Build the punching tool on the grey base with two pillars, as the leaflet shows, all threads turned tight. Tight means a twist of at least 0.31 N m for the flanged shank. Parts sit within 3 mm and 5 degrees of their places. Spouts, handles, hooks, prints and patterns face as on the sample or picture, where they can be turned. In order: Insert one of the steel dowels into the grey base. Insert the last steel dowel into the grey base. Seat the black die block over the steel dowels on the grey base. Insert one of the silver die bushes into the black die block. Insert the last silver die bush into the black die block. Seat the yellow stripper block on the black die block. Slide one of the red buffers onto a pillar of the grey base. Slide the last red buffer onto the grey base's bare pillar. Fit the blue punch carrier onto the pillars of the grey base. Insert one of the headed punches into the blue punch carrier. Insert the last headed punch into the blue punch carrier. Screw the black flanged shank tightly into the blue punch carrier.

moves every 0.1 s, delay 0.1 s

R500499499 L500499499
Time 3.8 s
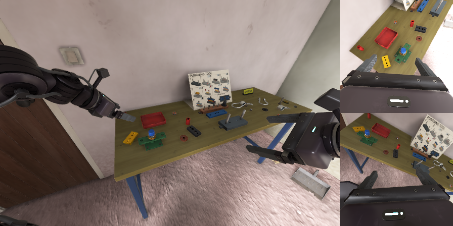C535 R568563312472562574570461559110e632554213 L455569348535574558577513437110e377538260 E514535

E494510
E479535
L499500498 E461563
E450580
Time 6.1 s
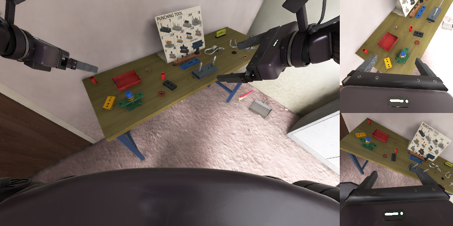C558 R546553329455562565554461574110e632545249 L427559337520574564589513457110e374529232 E500557

R500481499e500480500 L500481499e500481501
R500481499e500482501 L499481499e500480500
R500480498e500481501 L500480499e500479500
R500481498e500480500 L500480498e500479500
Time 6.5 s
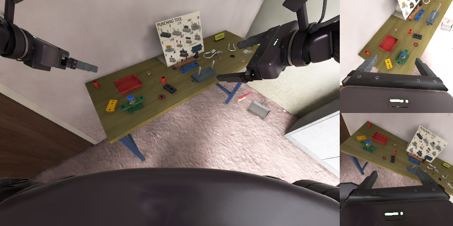C558 R546553329455561565554461574110e632545249 L427559337521574564589513457110e374529232 E500557

R500479499e500480500 L500480498e500479500
R500480499e500480501 L500480498e500480501
R500480499e500480501 L500480499e500479501
R501482499e500481499 L500482499e500480501
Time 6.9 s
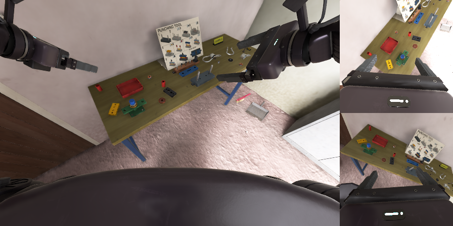C558 R546553329455561565554461574110e632545249 L427560337521574564589513457110e374529232 E500557

R501486498e501484497 L500487499e499485502
R500493498e500490498
Re500497500 L500498498
hold
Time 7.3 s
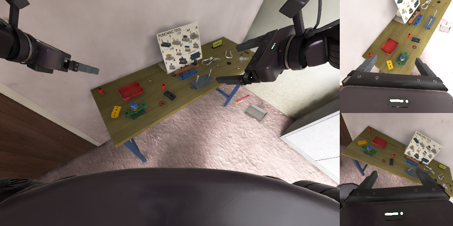C557 R546555329455562565554461574110e632546248 L427562337520574564589513457110e373531233 E500557

hold
hold
hold
B501498501
B504495503
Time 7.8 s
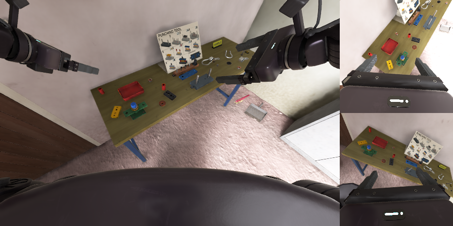C558 R546555329455562565554461574110e632546248 L427561337521574564589513457110e373531233 E500557

B508490506
B512484509
B515479512
B519475515
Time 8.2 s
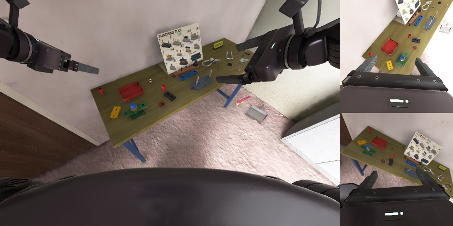C557 R546555329456562565554461574110e633546249 L428561337521573565589512457110e375531234 E500557

B522470517
B525466520
B528463522
B532460524
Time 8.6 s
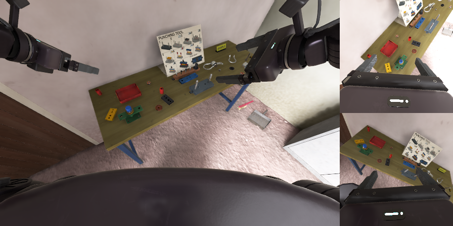C557 R546555329455562565554461574110e632546249 L427561337521574564589513457110e374531233 E500557

B534456526
B536453528
B538450530
B540448531
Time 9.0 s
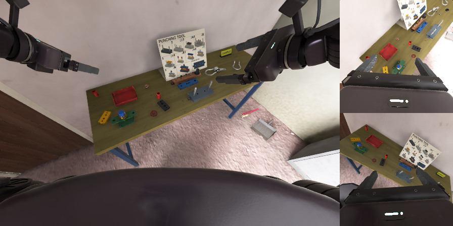C557 R546555329455562565554461574110e632546249 L427561337521574564589513457110e374531233 E500557

B542446532
B543444533
B543444534
B544443534
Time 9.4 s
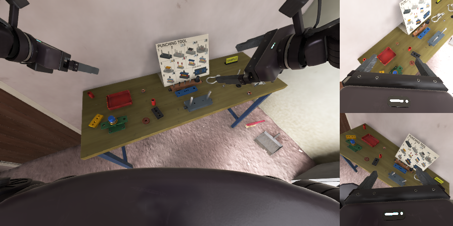C557 R546555329455562565554461574110e632546249 L427561337521574565589513457110e374531233 E500557

B545443534
B545443534
B544444534
B542445533
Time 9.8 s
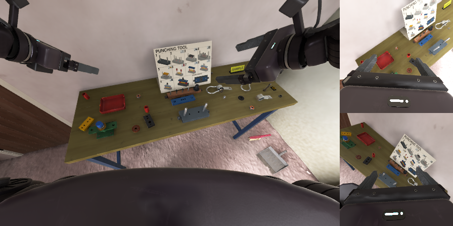C557 R546555329455562565554461574110e632546249 L427561337520574565589513457110e373531233 E500557

B541446532
B540447531
B539450530
B537453528
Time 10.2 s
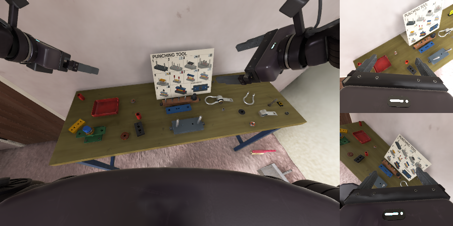C558 R546555329455562565554461574110e632546248 L427561337520574565589513457110e373531233 E500557

B534456526
B531459525
B528463523
B525467520
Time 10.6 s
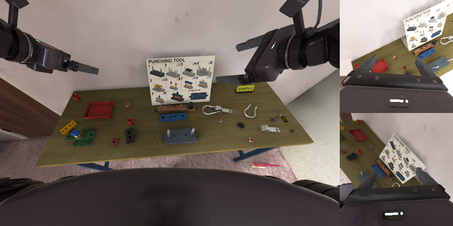C558 R546555329455562565554461574110e631546248 L427561337520574564589513457110e373531232 E500557

B522470517
B519474515
B515480512
B512485509
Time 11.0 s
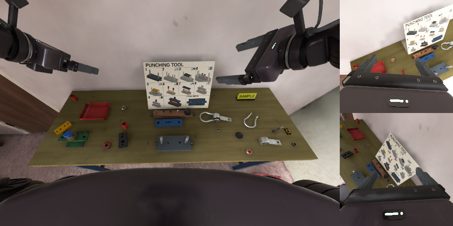C558 R546555329455562565554461574110e632546248 L427561337520574564589513457110e373531232 E500557

B508489506
B504494504
hold
hold
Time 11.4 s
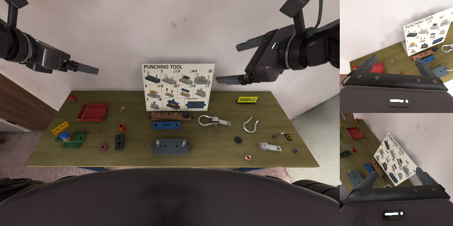C558 R546555328455562565554461574110e632546247 L427561337520574564589513457110e373531232 E500557

hold
hold
hold
hold
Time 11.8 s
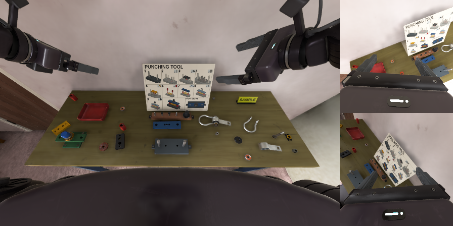C557 R546555329455562565554461574110e632546248 L427561337521574565589513457110e374531233 E500557

hold
L500499498
hold
hold
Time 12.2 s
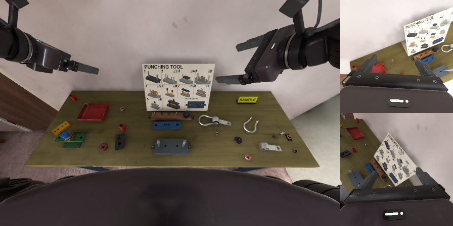C558 R546555329455562565554461574110e632546248 L427561337521574564589513457110e373531233 E500557

R496511502498502500460
R491524505496504500460
R486536507493505500460
R482543509492507500500
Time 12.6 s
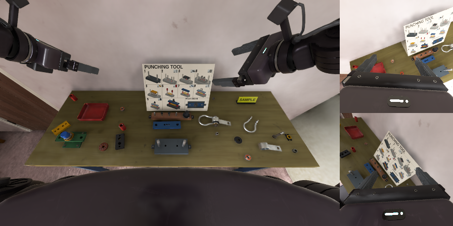C557 R544560330457564564556463574110e631545252 L427561337521574565589513457110e373531233 E500557

R481547510491508500500
R481548509491508500500
R482547509491508500500e485503536
R482547509491507500460
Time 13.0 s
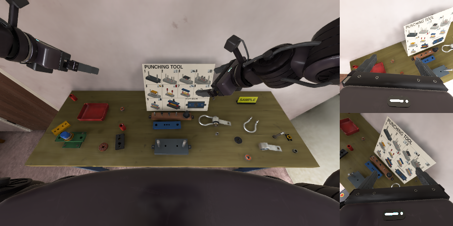C558 R536580335464572559565473572102e627546266 L427561337520574564589513457110e374531233 E500557

R482547509492507501460
R482548508492508501460
R482547508491508500471
R482547509491508500500
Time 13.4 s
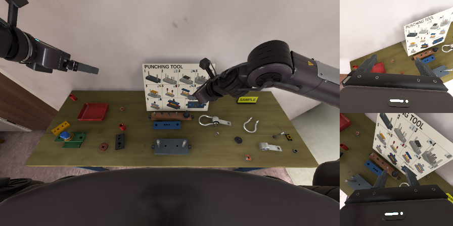C558 R528602339470579553573483567044e619550281 L427561337520574564589513457110e374531233 E500557

R482547509491508500500
R482547508491507500500
R483547508492507500500e474517521
R484547508492507501500
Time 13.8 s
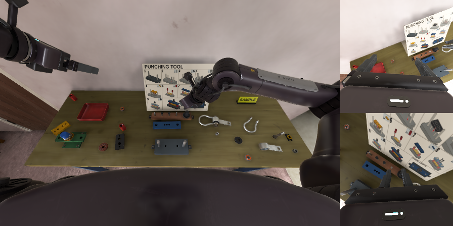C558 R519623343476587544580492559029e607558293 L428561337520574564589513457110e374531232 E500557

R486542507493507501500
R489535504494506500500
R493524502495504500500
R496516501497502501500
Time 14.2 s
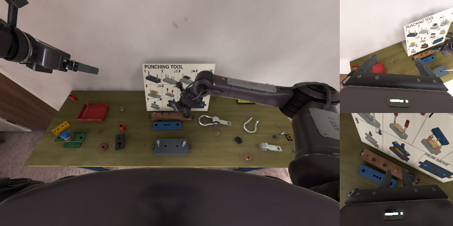C558 R513642347480591536586498551029e597566299 L428561337521574564589513457110e374531232 E500557

R499507500499501501500
hold
hold
hold
